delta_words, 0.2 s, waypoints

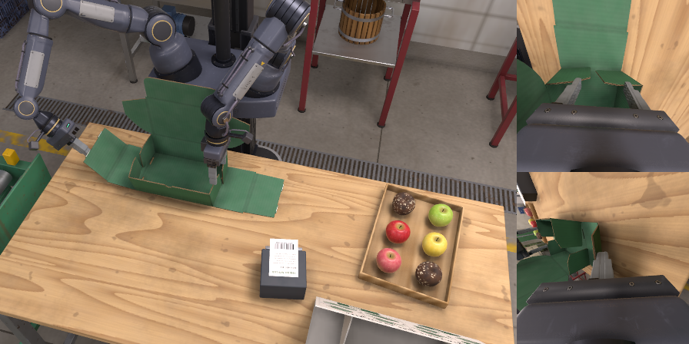R -504 1177 1040, 71 68 -18, -66 73 17, 0. L -96 1143 952, -2 100 -10, -25 -10 -96, 79. Base. Camera 1246, 2 77 64, 100 -2 0

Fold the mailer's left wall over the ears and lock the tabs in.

R right 18 down 13 near 5 tipright 1 open 1 L left 1 down 9 away 6 tipaway 2 close 8 B500500500
